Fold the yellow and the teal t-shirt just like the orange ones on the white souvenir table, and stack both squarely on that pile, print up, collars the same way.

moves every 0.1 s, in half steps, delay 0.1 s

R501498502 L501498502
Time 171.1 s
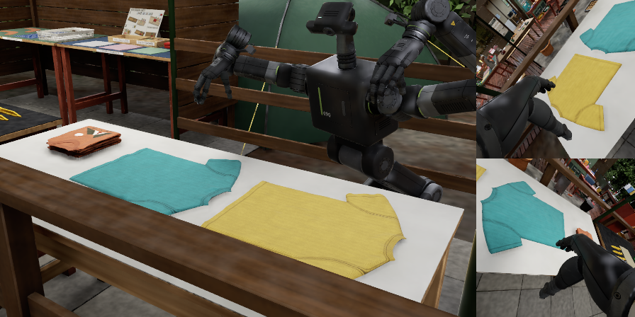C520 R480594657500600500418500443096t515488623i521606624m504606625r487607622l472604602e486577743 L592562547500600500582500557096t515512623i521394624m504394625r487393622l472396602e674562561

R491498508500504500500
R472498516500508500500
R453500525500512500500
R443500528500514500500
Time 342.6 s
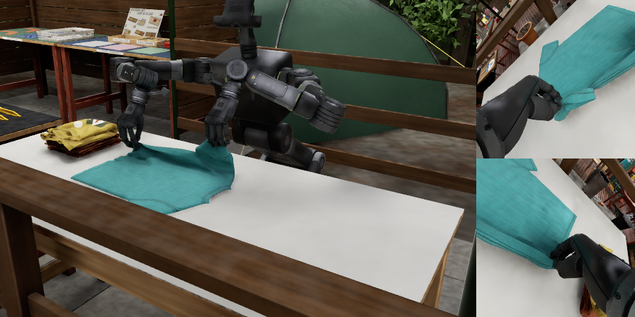C520 R413629639509599513446516417000t513554618i525552624m503558626r487550622l473552610e386582725 L483613602506599510555488583000t519453621i524441627m505449623r487451622l472449610e567591608

R495490491506500498500 L476486466505500496500
R492492491505500496500 L478488469506500498500
R495494494503500497500 L482490473
R497496497502500499500 L490494485
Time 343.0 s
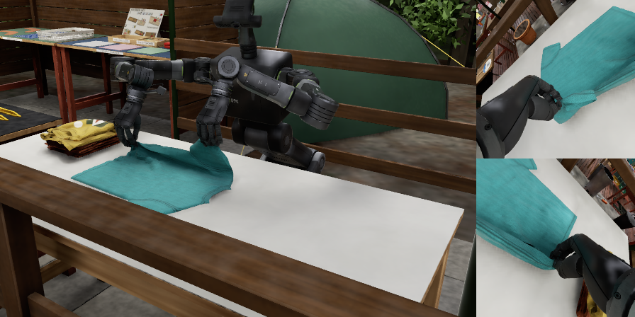C520 R412627637511598517446521418000t513554618i525552624m503558626r487550622l473552610e387581722 L478611595510599514555483582000t519453621i524441627m505449623r487451622l472449610e560589607

hold
R501498502
hold
hold
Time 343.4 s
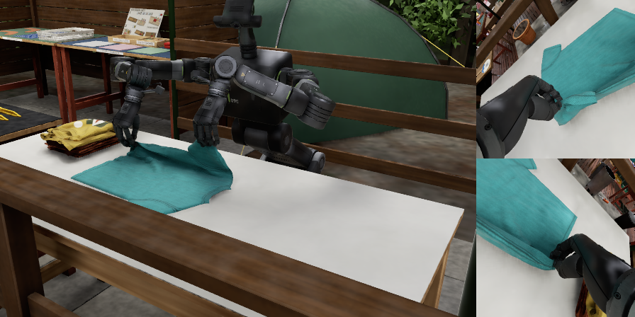C520 R412627636512598518447521418000t513554618i525552624m503558626r487550622l473552610e388581721 L476610593509599514555483582000t519453621i524441627m505449623r487451622l472449610e559588607

hold
hold
L500498500502500499500
R499498498502500499500 L496498493
R495498494503500497500 L490500485503498497500
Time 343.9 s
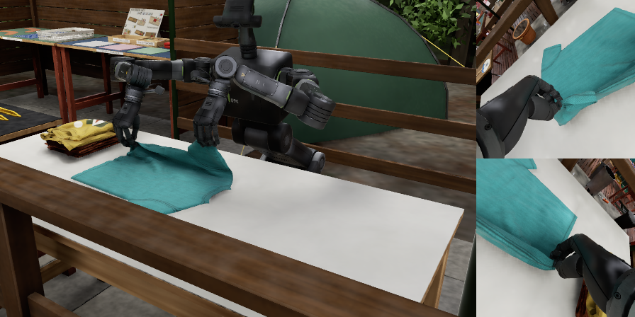C520 R412627636512598518447521418000t513554618i525552624m503558626r487550622l473552610e388581721 L476610593510598515555482582000t519453621i524441627m505450623r487451622l472449610e559588607

R492500491506502498500 L485504476503498497500
R492500488507502496500 L482508473505500496500
R492502488507500496500 L481512472505500496500
R494502490506500495500 L481514472505500496500
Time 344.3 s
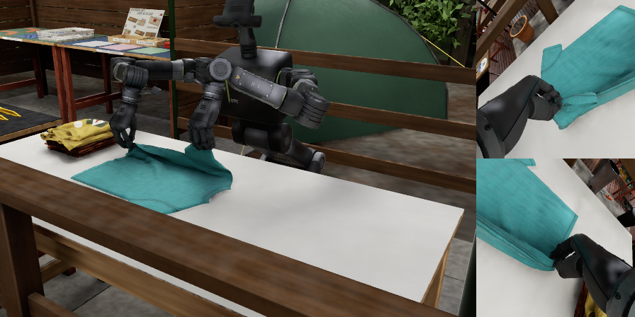C520 R410628634514596522447526420000t513554618i525552624m503558626r487550622l473552610e389581719 L473612588512598518554478582000t519453621i524441627m505450623r487451622l472449610e554588607

R492504491506500495500 L479518470505500496500
R493504492509500495500 L478522469506500498500
R495506494510500494500 L478526469507500496500
R495508494509500495500 L479530470507500496500
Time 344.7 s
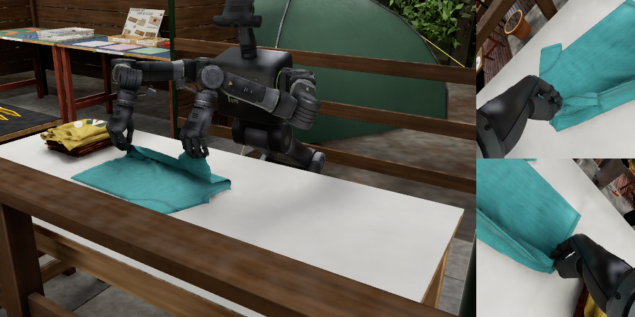C520 R409629632518594527448533421000t513554618i525552624m503558626r487550622l473552610e390582716 L469616581515596522553474581000t519452621i524441627m505450623r487451622l472449610e548589608

R495510494509500495500e510498481 L481534472506500495500
R495510497509500495500 L483538475506500495500
R496510498509500495500 L486540478506500495500
R499512498508500493500 L487540479507500496500
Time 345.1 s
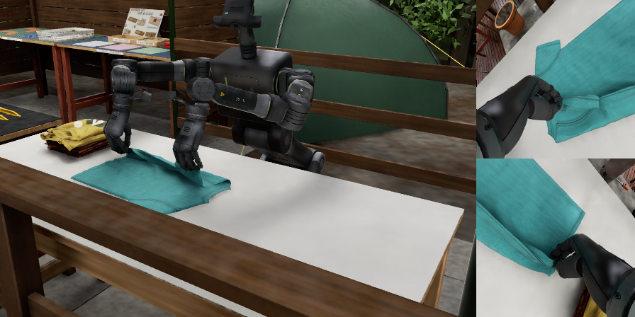C520 R407631631522592533449540424000t513554618i525552624m503558626r487550622l473552610e392581712 L465623576519594527552467579000t519452621i524441627m505450623r487451622l472449610e541590609

R499514498506500495500 L487538482507500496500
R497512500507502496500 L490532485505500496500
L493518492
R501500502502500499500 L500506497500498500500
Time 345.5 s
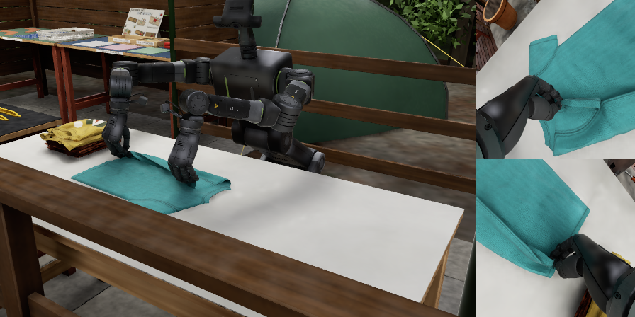C520 R407634631525589538450546426000t513554618i525552624m503558626r487550622l473552610e393583710 L462631572521593531551462577000t519452621i524441627m505450623r487451622l472449610e534592610

hold
R503498503
hold
hold
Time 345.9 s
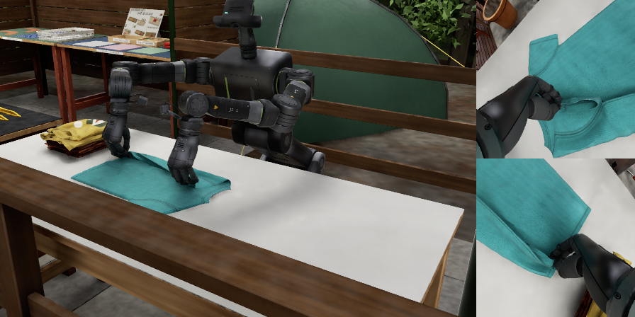C520 R407634631525589538451546426000t513554618i525552624m503558626r487550622l473552610e393583710 L462631572521593532550462578000t519452621i524441627m505450623r487451622l472449610e534592610

L498502501
R501500502 L498506501500502500500
R501500502498500501500 L498508501498502501500
R501500502 L498506501
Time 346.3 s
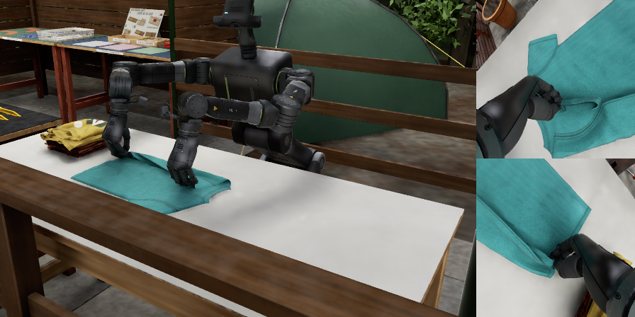C520 R407634631525589538451545426000t513554618i525552624m503558626r487550622l473552610e393583710 L462633572521593531551462577000t519452621i524441627m505450623r487451622l472449610e534593611

R501500502498500501500 L499504498e498496501
R501500502498500501500 L499502498498500501500e496494501
R501500502497500503500t505512494i495488495m501489496r500502500l500502500 L499500498497500503500t500480490i496521492m499503499r500498500l500499500
Rt503495502i496497498m501496498r500506500l500505500 Lt498497498i496510496m499497500r500494500l500495500
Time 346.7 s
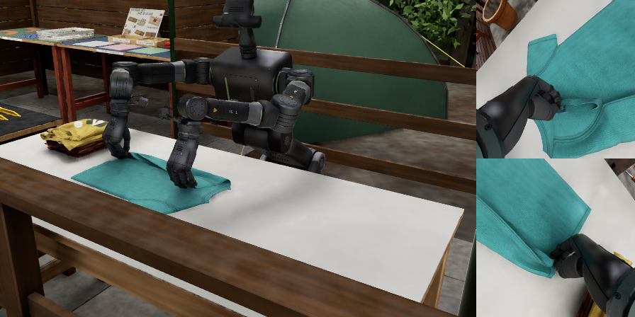C520 R407635631524590537450544425000t513554618i525552624m503558626r487550622l473552610e393584710 L461634571520593530551463578000t519452621i524441627m505450623r487451622l472449610e534592610

R503498503496500501500t502483506i497504501m501500499r500508500l498509500 L500500500497500503500t496510503i497502499m499493502r500492500l500492500
R501496502494500502500t504481507i498505501l499507500 L500500500497500503500t496512503i497503498l499493500
R500496500494500502500t506474507i498509501m501499497r500506500l500506499 L500498500495500504500t497516503i498499498m500491502r500493500l500494500
R500496497494500505500t507480504i498506500m501498498r500503500l501502500 L500498500495500504500t499508501i499499499m500496500r500497500
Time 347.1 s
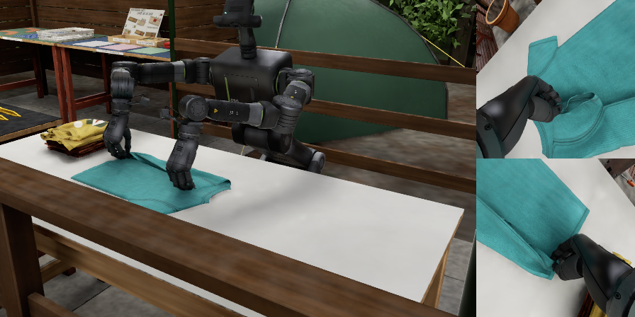C520 R407635631523591534450541424002t513541623i522556625m504559626r487557622l472560610e392584711 L461634571519594528552466578003t515462624i521443625m504443625r487443622l472441610e535593610

R499496498494500505500t502491501i499506500m500503500r500505500l501504500 L499498498494500502500t500506500i500495500m500495500r500495500l501495500
R499496498491500505500t499500500i500502500r500503500 L497498497493500504500t501501500m500498500
R497498497490500506500t498501499i501503500m500505501r500505500l500505500 L495496497490500506500t501503500i500495501m500496500r500495500l500495500
R498498494488500508500r500503500 L495498497487500509500
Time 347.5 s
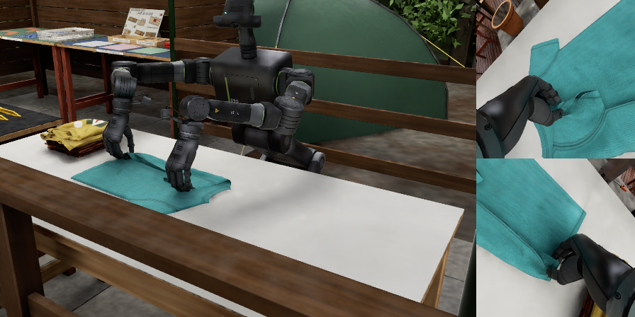C520 R406635630519594528448534422018t516529625i521563625m504562625r487563622l473565609e391584713 L460634570516596523553472580016t515469624i521438625m504437625r487437622l472435610e537594610

R496498493487500509500t499498499i500504500m500504500r500504500l500504500 L495498494485500510500t500504500i500496500m500496500r500496500l500496500
R495496491487500509500t500499500i500502500r500502500 L493498492485500510500t500502500i500498500m500498500r500498500l500498500
R495496491487500509500t500498500i500503500m500503500r500503500l500503500 L491498492485500510500t500503500i500497500m500497500r500497500l500497500
R495496491488500508500 L489498491488500508500
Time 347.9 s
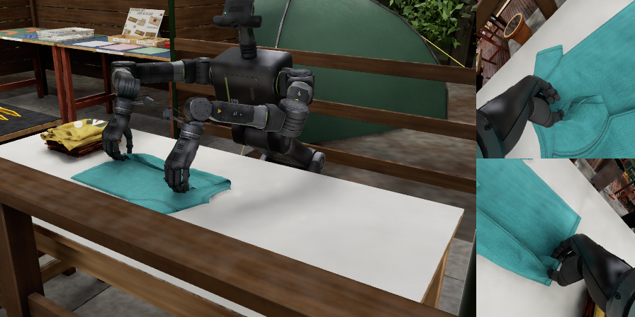C520 R405635628514597521447525419023t515528624i521566625m504566625r487566622l473568609e390584714 L458634568510599514555483582022t515472624i521435625m504434625r487434622l472432610e540595609

R495498494490500506500 L491498489490500506500
R495498491491500505500t500499500 L490498488491500505500
R495498491491500505500 L488500489493500504500
R495498491491500505500 L487498488494500505500
